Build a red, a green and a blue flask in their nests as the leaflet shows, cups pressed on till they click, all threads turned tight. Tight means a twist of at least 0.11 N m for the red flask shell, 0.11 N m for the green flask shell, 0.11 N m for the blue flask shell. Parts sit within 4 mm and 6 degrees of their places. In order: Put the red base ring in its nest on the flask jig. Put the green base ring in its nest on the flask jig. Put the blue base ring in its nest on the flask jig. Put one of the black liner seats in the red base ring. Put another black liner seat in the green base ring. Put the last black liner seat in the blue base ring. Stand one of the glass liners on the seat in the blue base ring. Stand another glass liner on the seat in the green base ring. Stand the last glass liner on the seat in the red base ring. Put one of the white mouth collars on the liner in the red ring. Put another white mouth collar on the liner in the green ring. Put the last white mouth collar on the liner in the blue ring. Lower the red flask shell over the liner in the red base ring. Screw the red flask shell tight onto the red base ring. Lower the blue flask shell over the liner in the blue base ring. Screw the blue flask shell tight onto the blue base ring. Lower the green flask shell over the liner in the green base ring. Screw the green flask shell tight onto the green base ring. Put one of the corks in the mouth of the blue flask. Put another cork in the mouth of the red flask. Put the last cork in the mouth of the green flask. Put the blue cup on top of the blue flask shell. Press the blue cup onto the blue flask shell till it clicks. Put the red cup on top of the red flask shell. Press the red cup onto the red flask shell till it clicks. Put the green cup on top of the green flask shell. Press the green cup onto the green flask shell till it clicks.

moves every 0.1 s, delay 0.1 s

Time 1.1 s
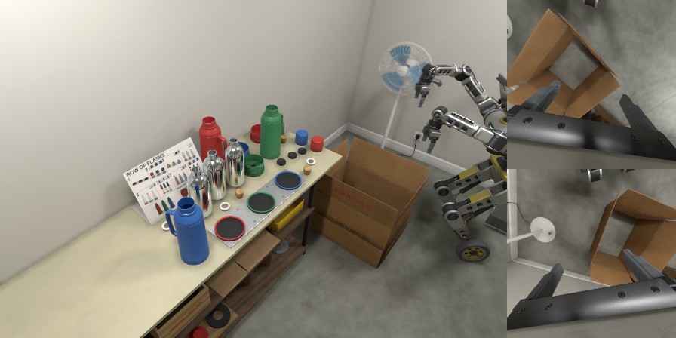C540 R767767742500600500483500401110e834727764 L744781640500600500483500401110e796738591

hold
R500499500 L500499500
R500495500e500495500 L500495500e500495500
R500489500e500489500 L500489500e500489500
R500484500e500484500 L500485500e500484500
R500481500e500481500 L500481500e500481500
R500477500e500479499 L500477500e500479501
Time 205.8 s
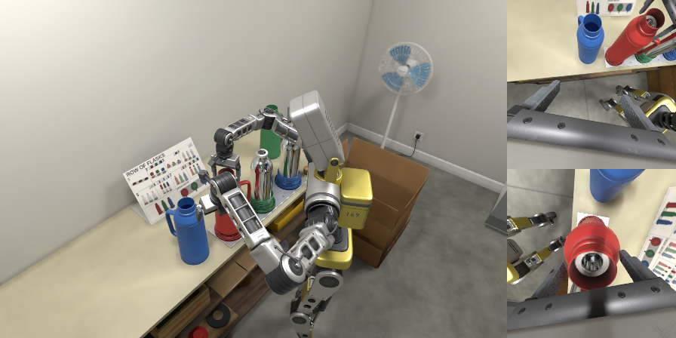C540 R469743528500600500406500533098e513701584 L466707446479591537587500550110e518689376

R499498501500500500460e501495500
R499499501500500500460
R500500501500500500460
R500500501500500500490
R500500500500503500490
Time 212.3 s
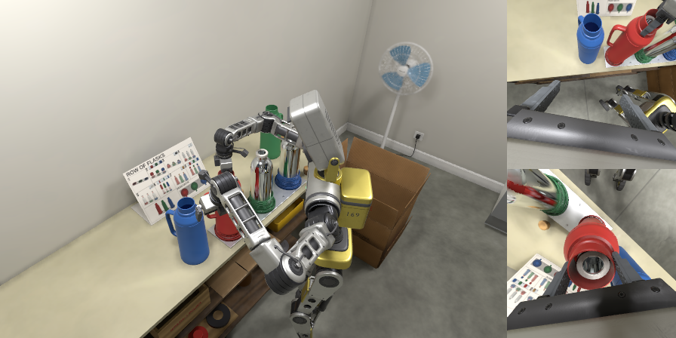C540 R469744528500600500518500402072e512705584 L466707446479591537587500550110e518689376

R500500500500508500490
R500500500500522500490
R500500500500535500500
R500500500500545500500
R500500500500550500500e501494500
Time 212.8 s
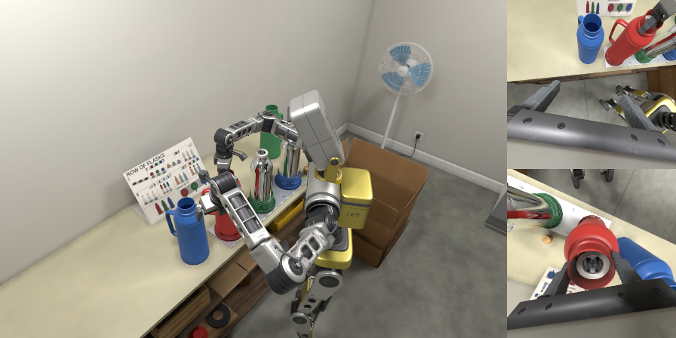C540 R469744528500600500480500402071e512705584 L466707446479591537587500550110e518689376

R500500500500552500500
R500500500500552500500
R500500500500552500500
R500500500500552500500
R500500500500552500500
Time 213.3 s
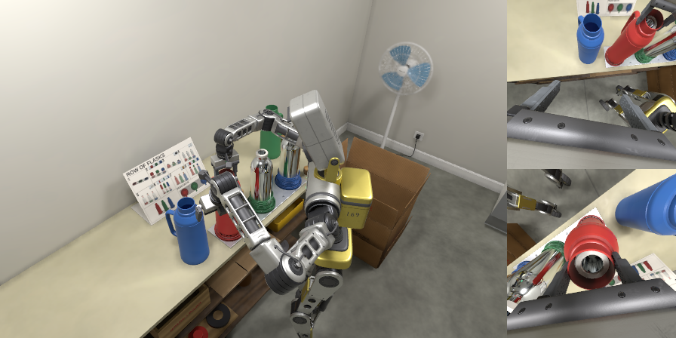C540 R469744528500600500408500461071e513703584 L466707446479591537587500550110e518689376

R500500500500552500500e501493499
R500500500500552500500
R500500500500552500500
R500500500500552500500
R500500500500552500500
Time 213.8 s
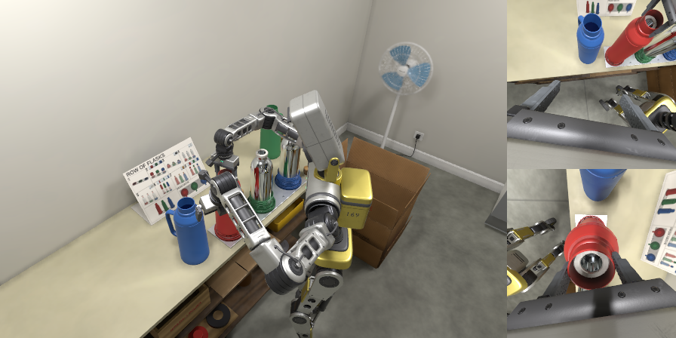C540 R469744528500600500416500555071e514700584 L466707446479591537587500550110e518689376

R500500500500552500500
R500500500500553500500
R500500500500553500500e502493500
R500500500500552500500
R500500500500552500500
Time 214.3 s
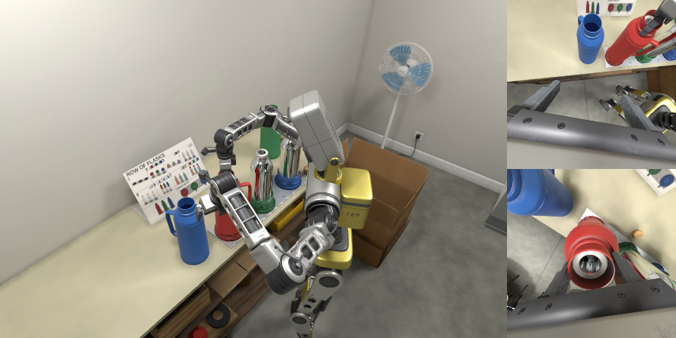C540 R469744528500600500500500600071e514698584 L466707446479591537587500550110e518689376

R500500500500552500500
R500500500500552500500
R500500500500552500500
R500500500501552500500e502491498
R500500500501552500500
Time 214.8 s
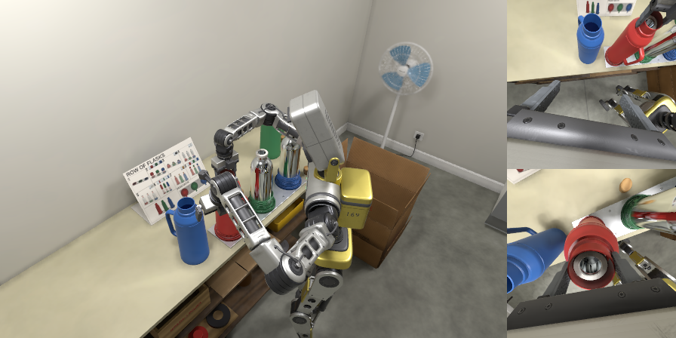C540 R469744528500600500583500556071e515695584 L466707446479591537587500550110e518689376

R500500500500552500500
R500500500501548500500
R500500500501541500500
R500500500500528500500
R500500500500513500500
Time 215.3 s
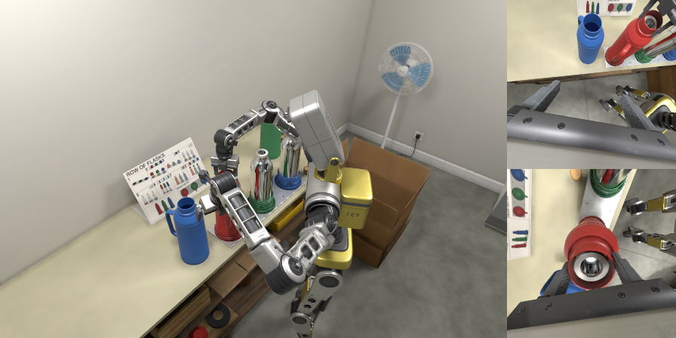C540 R469745528500600500597500474071e516691583 L466707446479591537587500550110e518689376

R500500500500503500519
hold
hold
hold
R500501500500495500500
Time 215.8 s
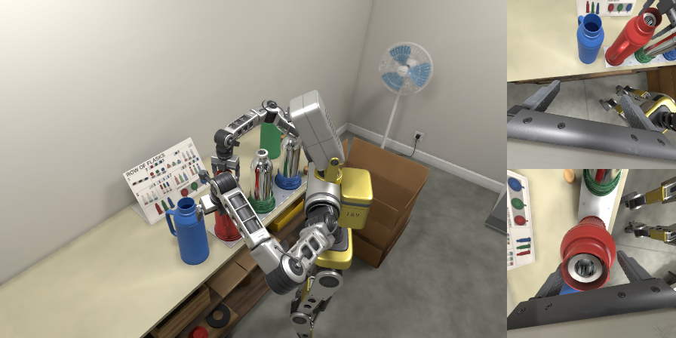C540 R469744528500600500595500468090e516691583 L466707446479591537587500550110e518689376

R500501500500487500500
R499501500500479500500
R499500500500473500500
R500499500500472500500
R500499500500475500500
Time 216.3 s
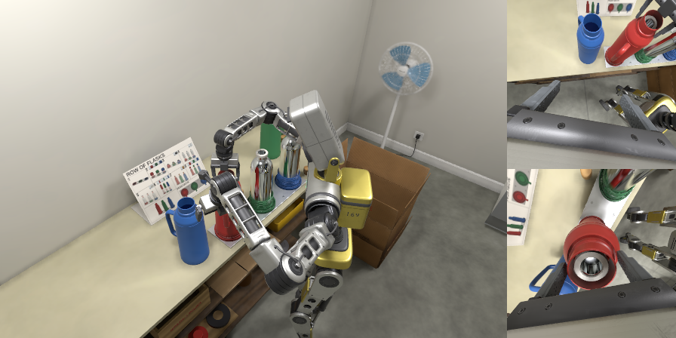C540 R469745528500600500600500502090e516692583 L466707446479591537587500550110e518689376

R500500500500483500500
hold
R500500500500498500500
hold
hold
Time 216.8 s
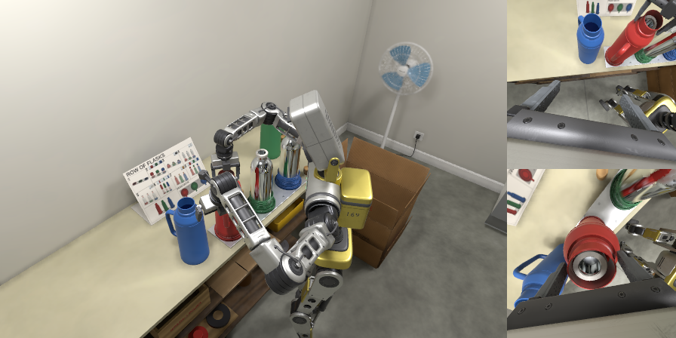C540 R469745528500600500597500523090e515693583 L466707446479591537587500550110e518689376

hold
R501499500500500500460
R501499501500500500460
R500499501500500500460
R500500500500501500490
R500500500500502500490
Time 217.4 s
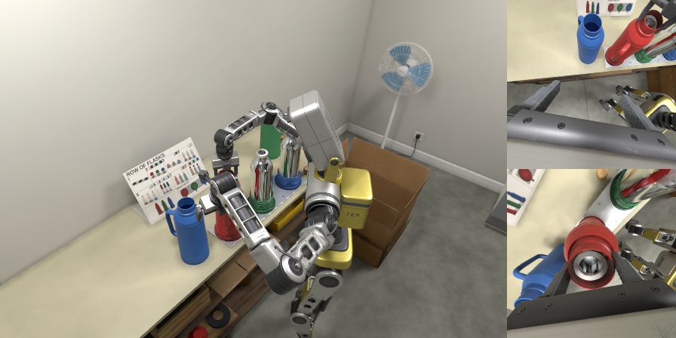C540 R469744528500600500597500523072e516693584 L466707446479591537587500550110e518689376

R500500500500509500490
R500501500500518500500
R500501500500526500500e502493499
R500501500500531500500
R500501500500529500500
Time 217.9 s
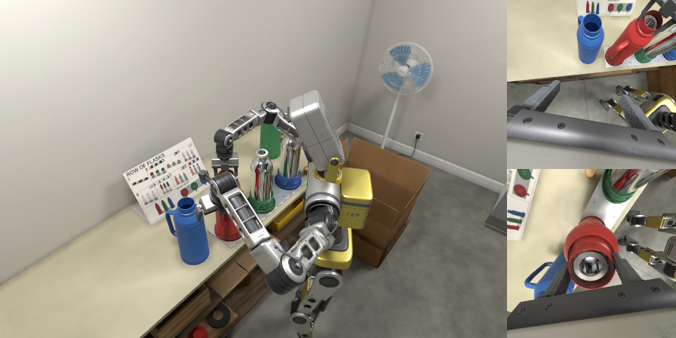C540 R469745528500600500600500498071e516692583 L466707446479591537587500550110e518689376

R500501501500523500500
R500501500500513500500
R500501500501504500519
hold
hold
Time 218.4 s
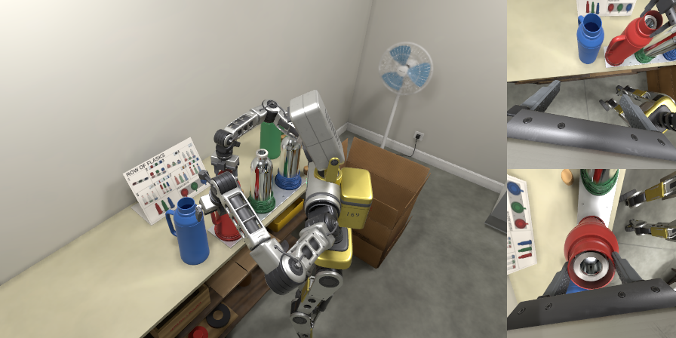C540 R469745528500600500593500464071e516690583 L466707446479591537587500550110e518689376

hold
R500500500500497500500
R500500500500486500500
R500500500500472500500
R500500500500460500500
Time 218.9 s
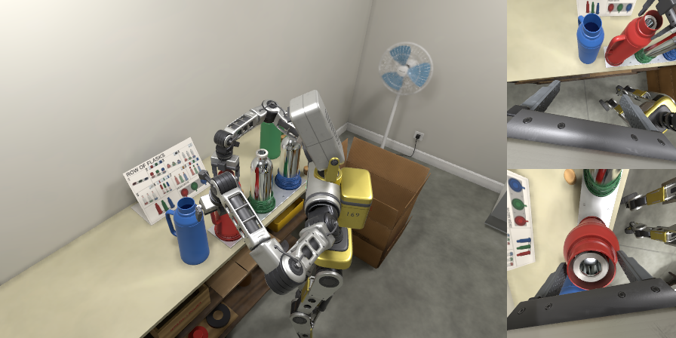C540 R469745528500600501596500473090e516691583 L466707446479591537587500550110e518689376

R500500500500452500500
R500500500500449500500
R500500500500449500500
R500500501500449500500
R500500500500449500500
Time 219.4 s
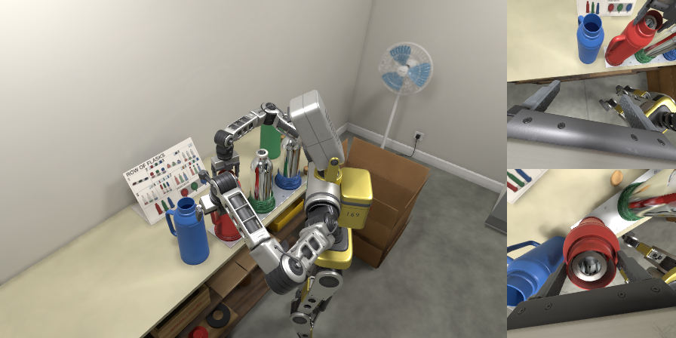C540 R469745528500600501583500555090e515694584 L466707446479591537587500550110e518689376

R500500500500448500500
R500500500500448500500
R500500500500449499500
R500500500500449500500e499501499
R500500500500448500500
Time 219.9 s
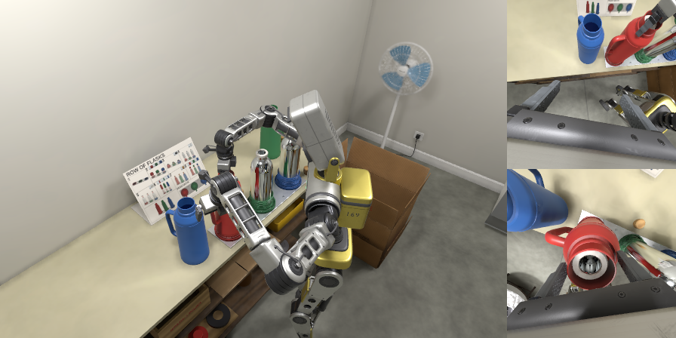C540 R469745528500600500502500600090e514698584 L466707446479591537587500550110e518689376

R500500500500448500500
R500500500500449500500
R500500500500449500500
R500500500500448500500
R500500500500448500500
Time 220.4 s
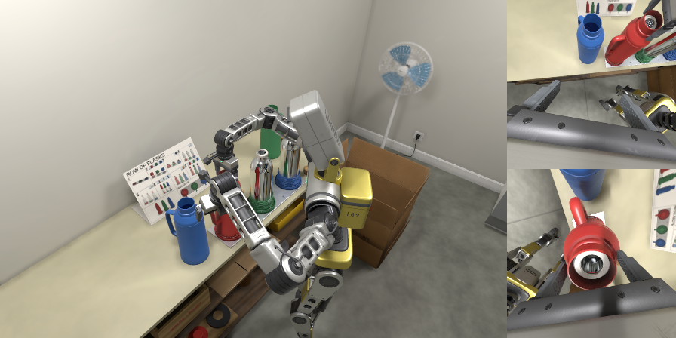C540 R469745528500600500419500559090e514700584 L466707446479591537587500550110e518689376

R500500500500449500500
R500500500500449500500
R500500500501448500500
R500500500501448500500
R500500500500449500500
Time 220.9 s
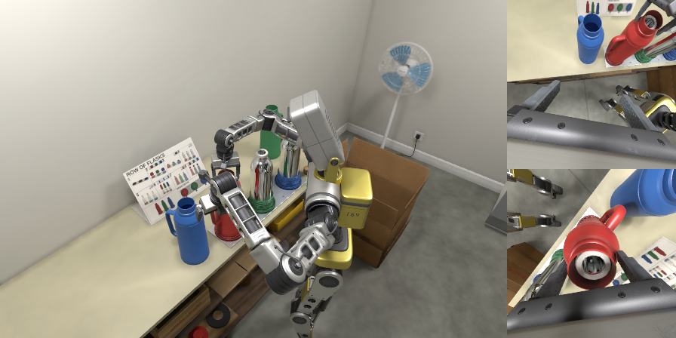C540 R469745528500600500406500467090e513703584 L466707446479591537587500550110e518689376

R500500500500450499500e500501500
R500500501500456499500
R500500500500465500500
R500500500500480500500
R500500500500493500500
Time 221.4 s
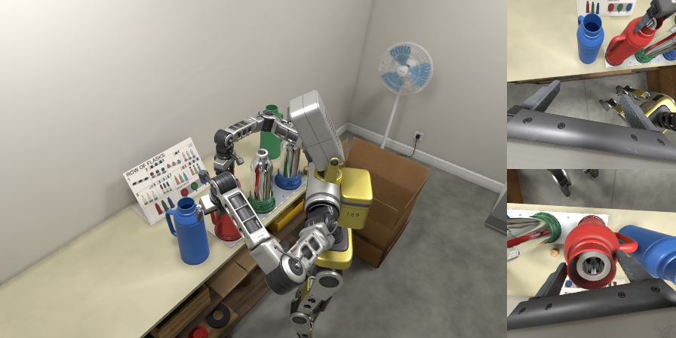C540 R469745528500600500462500408090e513704584 L466707446479591537587500550110e518689376

hold
R500501500500500500500
R500500500
hold
R499499500500500500460
R499499500500500500460
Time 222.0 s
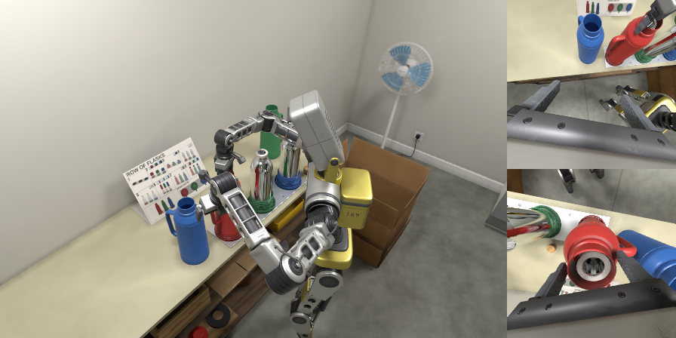C540 R469745529500600500468500405085e513704584 L466707446479591537587500550110e518689376

R500499500500500500460
R500499500500500500490
R500500500500502500490
R500500500500514500490
R500501500500528500500
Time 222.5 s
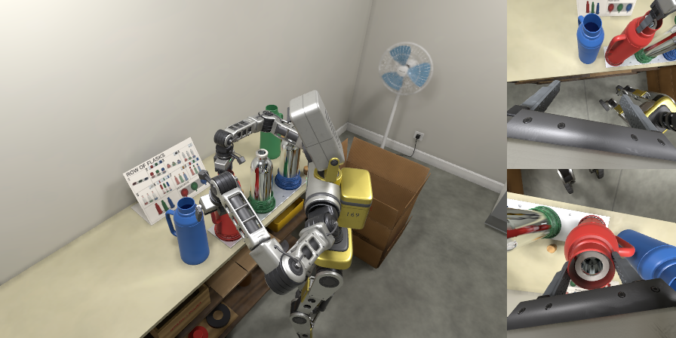C540 R469745528500600500467500406072e513704584 L466707446479591537587500550110e518689376

R500501500500540500500
R500501500500548500500
R500501500500551500500
R500501500500552500500
R500501501500552500500e502493501
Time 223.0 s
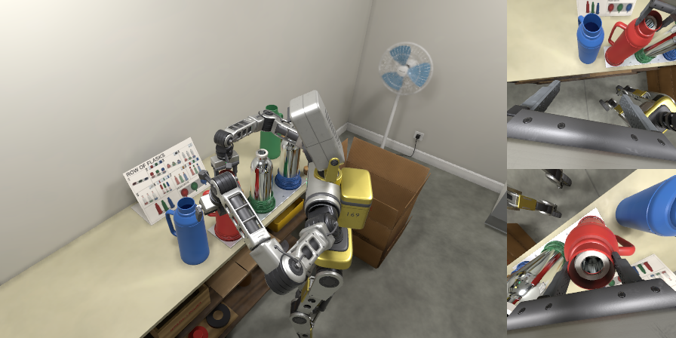C540 R469745528500600500408500461071e513703584 L466707446479591537587500550110e518689376

R500501501500552500500
R500501501501552500500
R500501500501552500500
R500501501501552500500
R500501501500552500500
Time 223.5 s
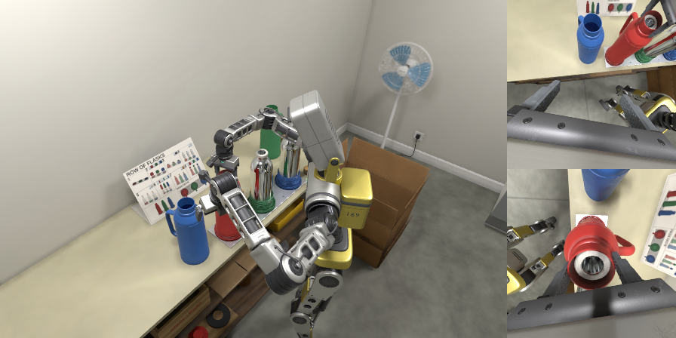C540 R469745528500600500415500553071e514701584 L466707446479591537587500550110e518689376

R499501501501552500500
R500501500500552500500
R500501501501552500500
R500501501501552500500e502492499
R499501501501552500500
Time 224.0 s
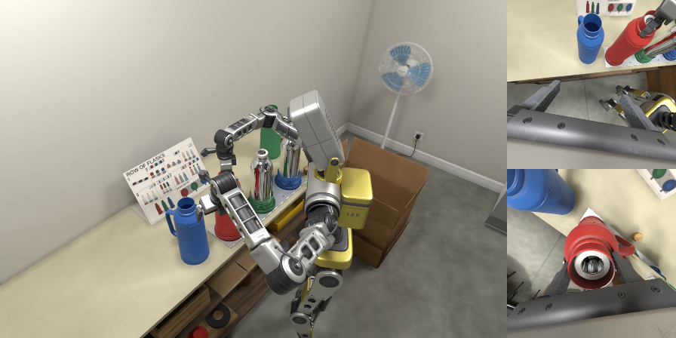C540 R469745528500600500494500600071e514699584 L466707446479591537587500550110e518689376

R500501501501553500500
R500501501501553500500
R500501501501552500500
R499501501501552500500
R500501501500552500500
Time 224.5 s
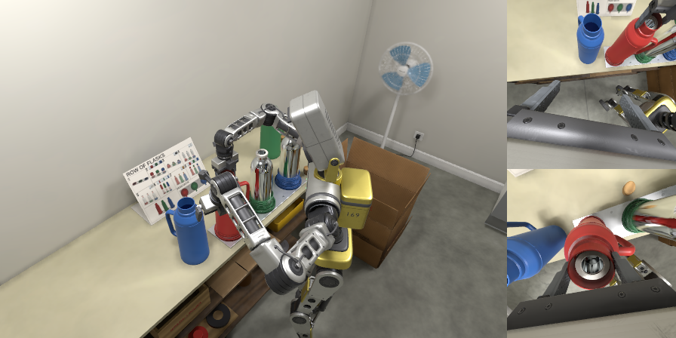C540 R469745528500600500578500562071e515695584 L466707446479591537587500550110e518689376

R500501501501552500500e502491498
R500501501501551500500
R500501501500545500500
R500501501500536500500
R500501500500521500500
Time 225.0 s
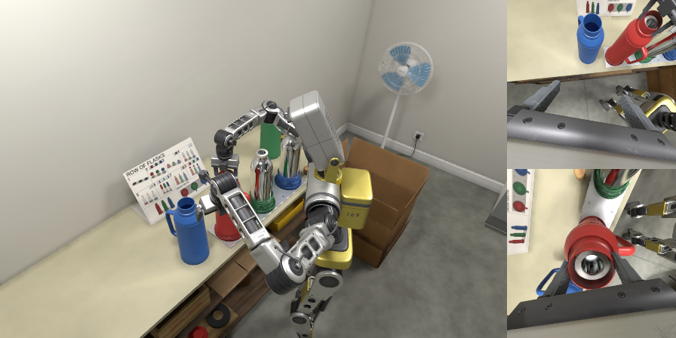C540 R469745528500600500598500480071e516692583 L466707446479591537587500550110e518689376

R499501501500509500519
hold
R500500500
hold
R500499499500497500500
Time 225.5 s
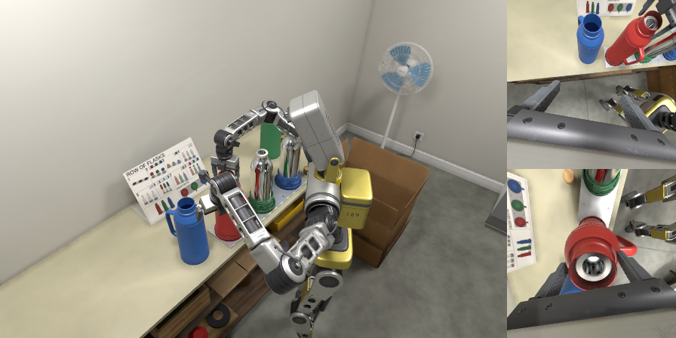C540 R469745529500600500594500467090e516691583 L466707446479591537587500550110e518689376

R500500500500485500500
R500500500500471500500
R500500500500458500500
R500500500500450500500
R500500500500447500500
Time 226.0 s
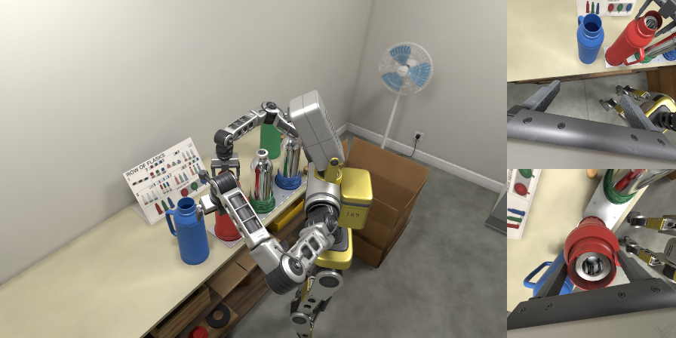C540 R469745528500600500599500515090e516693583 L466707446479591537587500550110e518689376

R500500500500446500500
R500500500500446500500
R500500500500448500500e499503500
R500500500500454500500
R500500500500463500500
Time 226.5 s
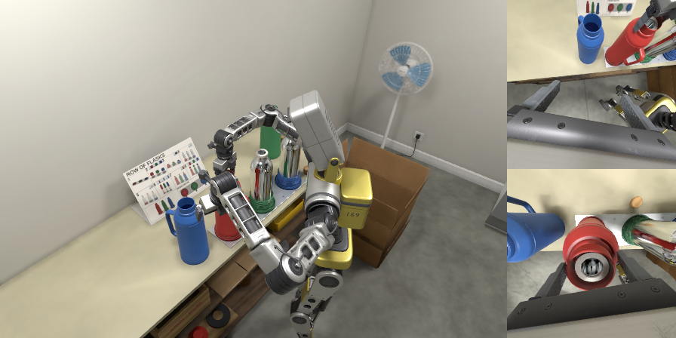C540 R469745529500600500542500591090e515696584 L466707446479591537587500550110e518689376

R500500500500479500500
R500501500500493500500
hold
R500500500
R500497500
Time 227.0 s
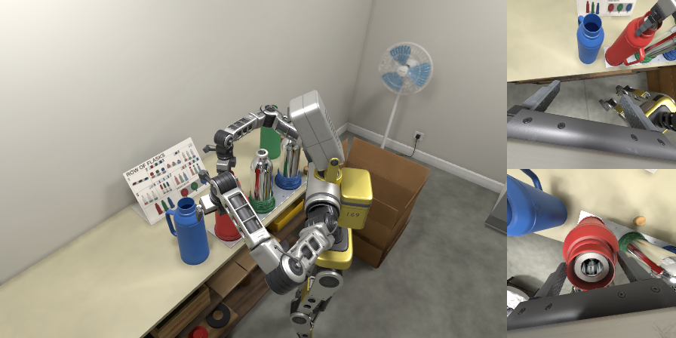C540 R469745528500600500517500599090e514697584 L466707446479591537587500550110e518689376

R500487500
R500475500500500501500
R498465499501499504500
R494460496501499507512
R482465486502499512500
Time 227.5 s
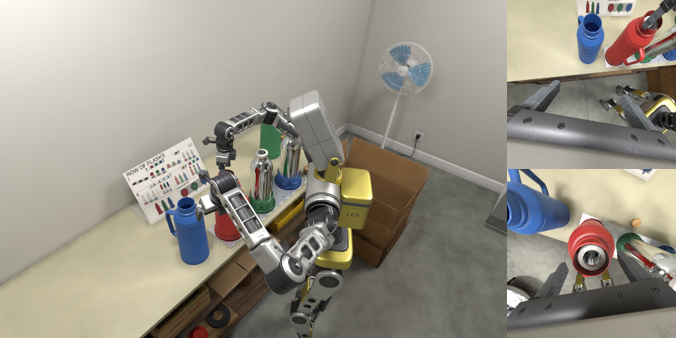C540 R468733528496600501516500599090e515693583 L466707446479591537587500550110e518689376

R468474476503498517500
R459486469503498519500
R455495466502498519500
R454501465502499520500
R455506464502499520500
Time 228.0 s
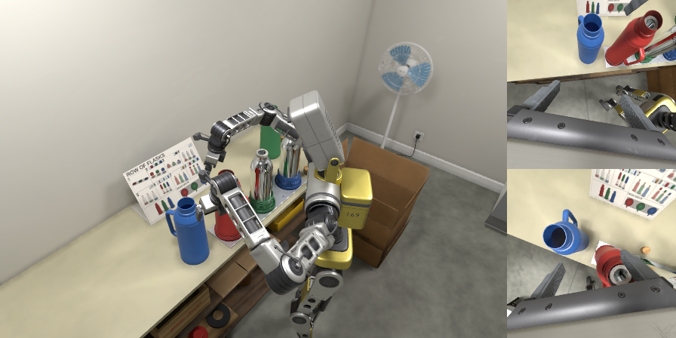C540 R449723514466594505513500599102e511686570 L466707446479591537587500550110e518689376

R457513463502499520500
R460518464502499520500
R467523470502499519500
R475527477502499517500
R486525487501499511500
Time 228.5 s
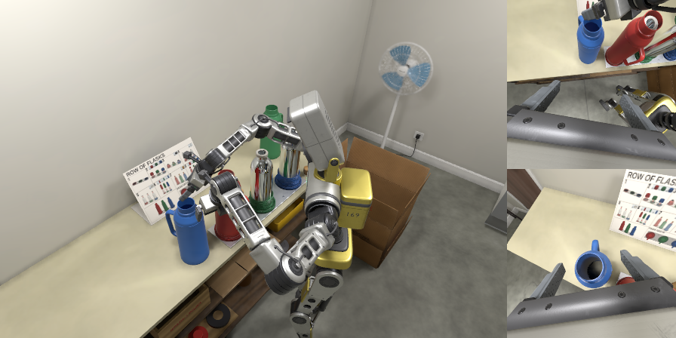C540 R429732496436576508512499599102e505690552 L466707446479591537587500550110e518689376

R496521495
R500512499
R500505500
hold
hold
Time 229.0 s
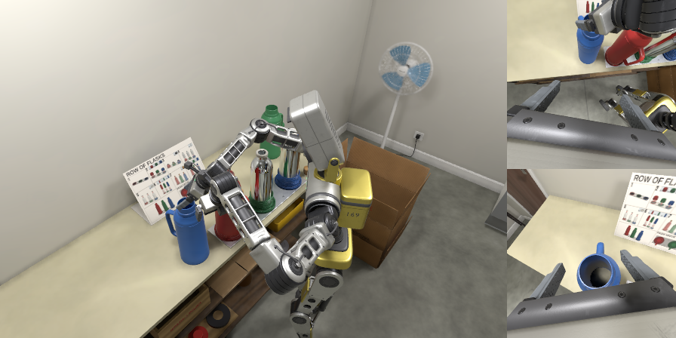C540 R426739494431572508511500599102e503695550 L466707446479591537587500550110e518689376

R500509501e500500501
R500519501
R500526500499499500500
R501528499
R500522500
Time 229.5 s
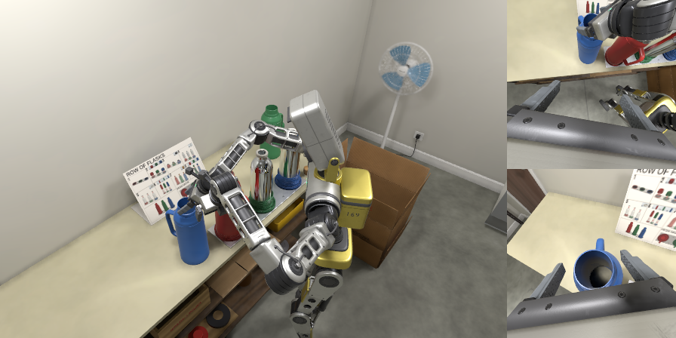C540 R426747494431572507511500599102e503697551 L466707446479591537587500550110e518689376

R500515500
R500507500
hold
hold
R500500500500500500460
R500500500500500500460
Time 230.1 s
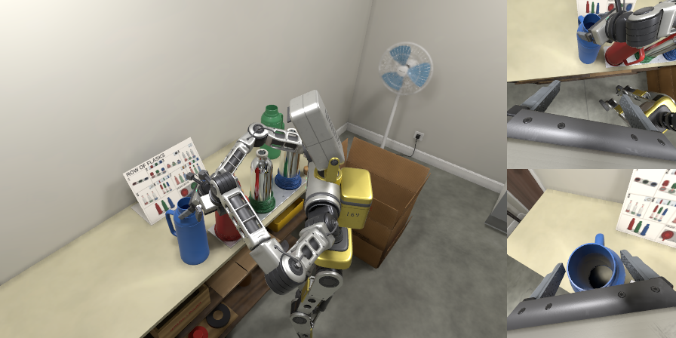C540 R426753494431572507510501599102e502700551 L466707446479591537587500550110e518689376

R500500500500500500460
R500500500500500500490
R500500500500500500490
R500500500500500500490
R500500500500500500490
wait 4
R500488500
R500474500
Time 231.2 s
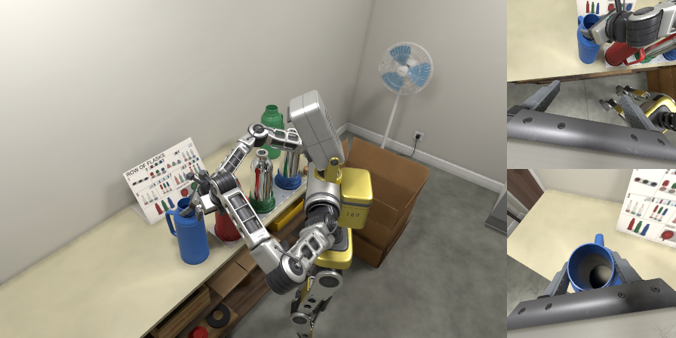C540 R426753494431572507510501599071e502701551 L466707446479591537587500550110e518689376

R500459501500498501500
R500451502500495501500
R499446504500493501500
R498446507500492500500
R497446511500492500500
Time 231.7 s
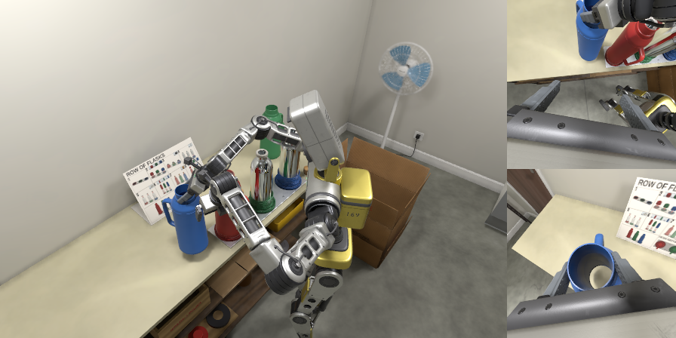C540 R426732495431572502504500600071e505691554 L466707446479591537587500550110e518689376

R497447514500491501500
R497447518500491501500
R498449520500492501500
R499450523500492501500
R499452526500492501500
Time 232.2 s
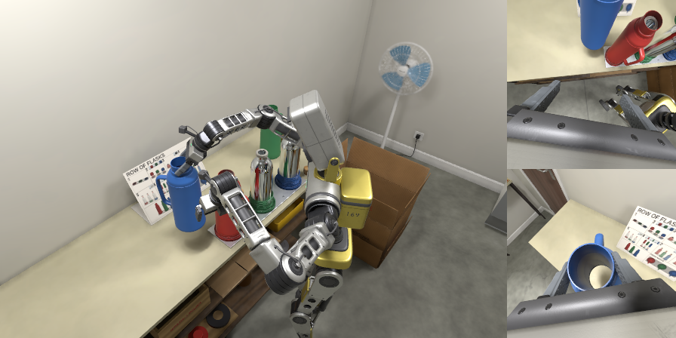C540 R425703503431572492488500599071e510683559 L466707446479591537587500550110e518689376

R500453529500491501500
R502455531500491501500
R505457532500491500500
R507459534500492500500
R510462536500492501500
